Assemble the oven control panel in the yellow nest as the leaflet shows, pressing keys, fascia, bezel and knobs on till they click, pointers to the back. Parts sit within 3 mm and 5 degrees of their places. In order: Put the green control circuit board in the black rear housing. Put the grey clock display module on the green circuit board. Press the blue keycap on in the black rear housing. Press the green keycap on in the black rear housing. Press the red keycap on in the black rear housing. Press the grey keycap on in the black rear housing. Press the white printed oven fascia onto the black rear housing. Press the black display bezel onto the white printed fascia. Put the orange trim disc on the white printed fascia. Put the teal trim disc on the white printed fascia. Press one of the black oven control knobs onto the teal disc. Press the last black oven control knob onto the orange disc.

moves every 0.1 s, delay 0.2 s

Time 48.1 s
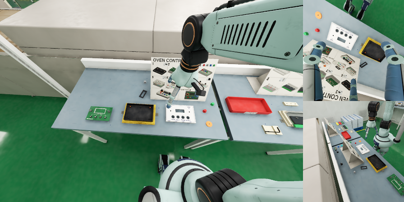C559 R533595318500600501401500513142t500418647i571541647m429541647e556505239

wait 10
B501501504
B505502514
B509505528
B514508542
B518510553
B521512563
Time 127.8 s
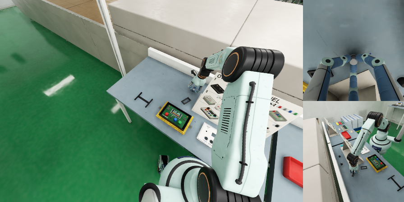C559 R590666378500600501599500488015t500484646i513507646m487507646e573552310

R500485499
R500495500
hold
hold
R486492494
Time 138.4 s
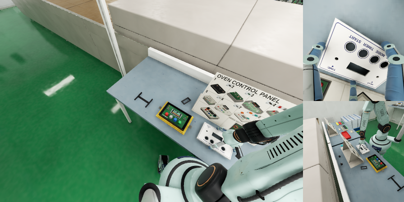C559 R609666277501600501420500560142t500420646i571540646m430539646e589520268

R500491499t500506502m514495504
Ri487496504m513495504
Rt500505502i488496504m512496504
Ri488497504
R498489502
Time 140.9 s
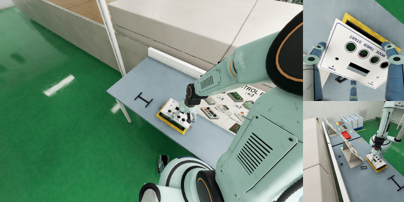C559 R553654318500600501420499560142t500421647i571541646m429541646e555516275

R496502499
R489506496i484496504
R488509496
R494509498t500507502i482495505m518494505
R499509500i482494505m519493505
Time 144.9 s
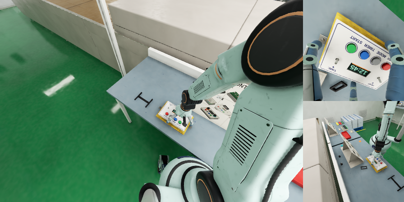C559 R549663317500600501420499560142t500412643i576544643m424543643e553520282

R500472499
R500475500500499500500
R500485501
hold
hold
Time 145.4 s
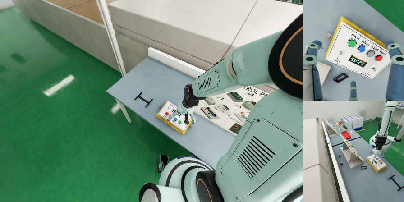C559 R549652317500600502420499559142t500412643i576544643m424543643e553514272

hold
R500500499
Rt500501501i499499501m501500501
Rt500503502i497498502m503499502
Rt500505503i496498503m504498503
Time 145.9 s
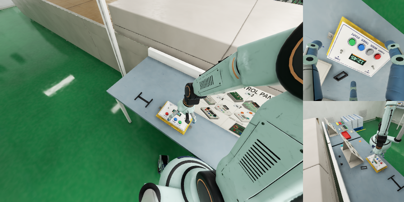C559 R549651317500600502419499559142t500412643i576544643m424543643e554514271

Rt500505503i496498503m504498503
Rm503498502
Ri498499501m502499501
hold
hold
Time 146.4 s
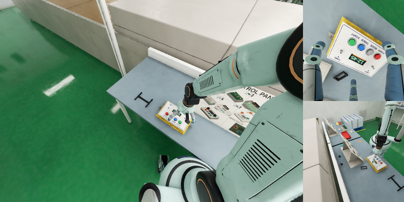C559 R549651317500600502419499559142t500418647i572542646m428541646e554514271

R497495513500501500500t500506500i495497500m506497500
R494491526500502500500t500512500i489494500m511494500
R494495533500500500500i490494500
R498501535500495500500t500509499i491495499m509495499
R507505541500485500500t500506500i491495500m509494500
R516506546500476500500t500505500i490494500m510494500
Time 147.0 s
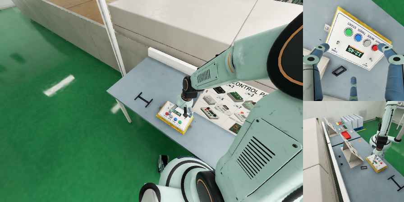C559 R547648326500600501420499560126t500429647i561536647m438536647e553515274

R519507541501473500500t500506500i490494500m511494500
R522508534501473500500t500507500i490494500m510494500
R530513528501472500500t500508500i490494500m510494500
R539518524501473499500t500508500i490494499m510494498
R536519512501483499500t500508499i490494494m510494494
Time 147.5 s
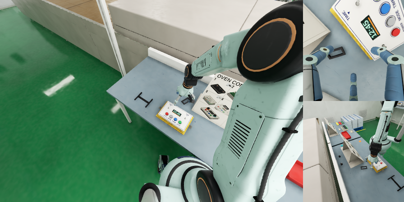C559 R555652347499600501403499524098t500439647i547527647m453527647e556524288

R527517500500493500500t500508499i491495492m509495492
R515510496500498500500t500509500i495497494
R505503498t500512495i498499497
Rt500512492
Rt500507500i491495497m509495497
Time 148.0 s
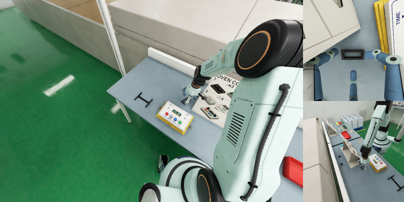C559 R571660352499600501400499496067t500451646i533519640m468519639e563532296

R500502500t500500501i500500499m500501500
R501511500t500503499i497498499m503498499
R501520500t500501496i504502501m496502501
R501522500t500501496
R501518500
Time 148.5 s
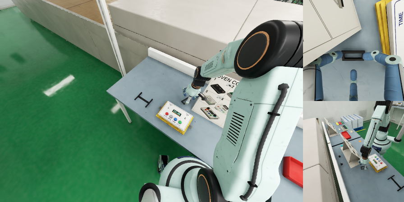C559 R571662352500600501400500496054t500462643i529517637m471517638e564533297

R500513499
R500510499
hold
hold
hold
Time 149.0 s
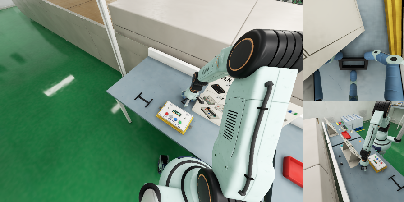C559 R572671352500600501400500497057t500463638i532518638m469518638e564538301

R500498500
R500496500t500501499i498499498m501499498
Rt500503499i497498499m503498499
Rt500504499i495498499m505498499
R500501501t500502497i499499498m501500498
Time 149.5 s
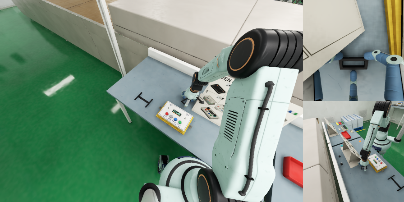C559 R572670352500600501400500497055t500464638i531518637m469517637e564537301

R500502501t500501500i499499499m502499499
R500503500t500498500i500500496m500500496
Rt500501497
R500501500t500501499i499500499m501499499
Rt500504497i495498498m504497498
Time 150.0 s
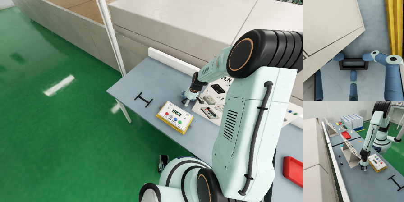C559 R572671352500600501400500497049t500466637i528516634m472516634e564538301

Rt500504498m505497498
hold
hold
R500500500
R500494500
R500487500
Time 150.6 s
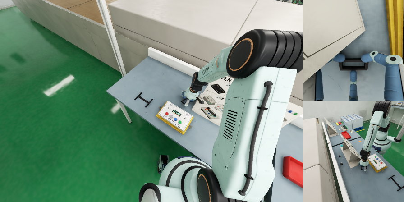C559 R572671352500600501400500497045t500469633i526514632m473516633e564538301

R500479500
R500477499
R500484500m505497497
hold
hold
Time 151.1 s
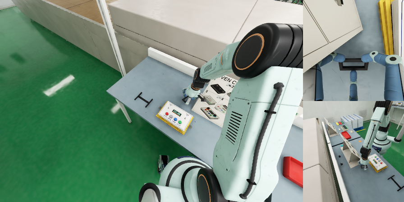C559 R572663352500600501400500497045t500470633i526514632m473516633e564533297

hold
R488492506500508499500
R476485510500518499500
R469487503501526500500
R468492492501532500500
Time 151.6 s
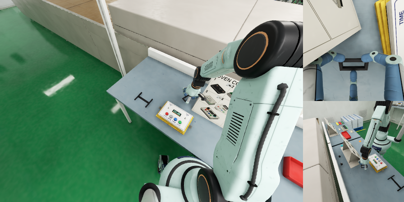C559 R570660353500600501400500501045t500469633i526514632m473516632e562532296

R470496474501537500500
R472498458501541501500
R474499446501543501500
R477499443500541501500
R483499453500533501500
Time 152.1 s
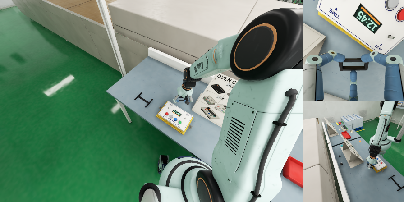C559 R554656344501600503419499559045t500469633i526514632m473516632e555525289

R488500465500524501500
R494500482500513500500i497501499m505496498
R498500495499504500500
hold
hold
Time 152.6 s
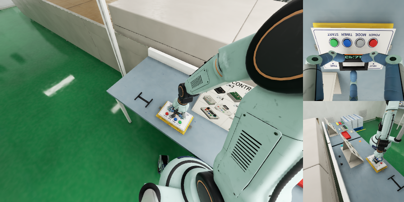C559 R545656323502600504461497592045t500469633i526514632m473516632e551518278

R500508500497500505500i497499499m505497498
R500515499495499508500
R500514501496499506500
R500509501
R502505499i498500499
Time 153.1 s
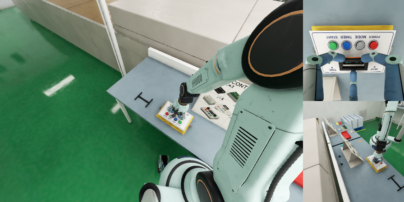C559 R545659323496600499461499592044t500470633i525513632m473515633e552520282

R504502499501500500500
R503503499503500496500
R500504499505500492500m503497499
R498503500504500494500t500501500i499500500m501498500
Rt500499500i501501500m499499501
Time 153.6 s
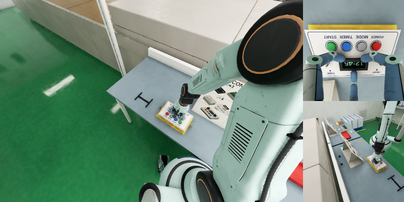C559 R546662323496600500461499592044t500470633i525513632m474517632e552521284

R500502500t500497500i504502501m497501504
hold
hold
R500499500t500497503i506504507m495503507
R500494500t500495506i505504507m494504508
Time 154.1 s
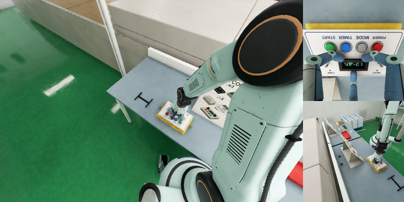C559 R545663323501600503461498592049t500468633i527514632m470517635e550521284

R500489501m492504508
R502489504t500498503i501502502m494503505
R505490508499500501500m502499498
R508494513m504498496
R510498515498500501500m504498496
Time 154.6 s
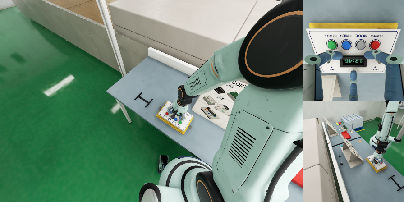C559 R546659323501600503461498592063t500463639i533518639m463521644e551519281

R507500510t500499501
R503500504
hold
hold
R501505500
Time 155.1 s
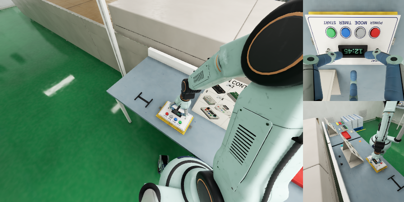C559 R549657328500600501461499592060t500462640i533519640m467519640e553520283

R501510500500501500500
R501512500
R500510500
R500510500i499500501
hold
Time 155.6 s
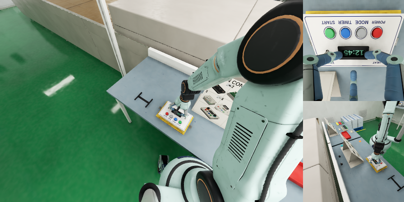C559 R549660328500600501461499592060t500462639i534519639m467519640e553522285

hold
R500499501i499499502
R502489499t500502500i494496495m504498494
R511480492501502499500t500505494i495497494
R523478482501503500500t500505494m504498494
